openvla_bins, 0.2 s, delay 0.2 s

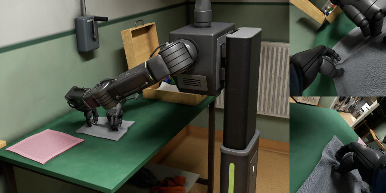R -126 144 1711, 4 95 32, -40 31 -87, 22, tips 13 25 103, 20 60 104, 5 59 104, -8 34 48, -18 33 44. L -252 130 1764, 5 94 35, -39 34 -86, 24, tips 13 -22 104, 20 -60 105, 6 -58 104, -8 -34 49, -18 -34 44. Base. Camera 1532, -4 -94 -33

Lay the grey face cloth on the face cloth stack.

128 129 129 128 128 128 53 128 125 129 128 128 128 128 129 128 128 128 128 128 128 128 128 128 128 128 128 128 65 128 130 129 128 127 128 128 128 128 128 128 129 128 127 129 128 128 128
